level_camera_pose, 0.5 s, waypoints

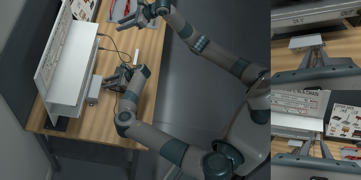R -18 1201 1088, -75 65 12, 16 0 99, 38. L -90 1516 937, -75 65 12, 15 -1 99, 38. Base. Camera 2371, 4 86 51, 100 -5 0
R495800522425565512516500599038 L477879484425565512515499599038 B500500500

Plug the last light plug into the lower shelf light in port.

L489870478430566528537500593038
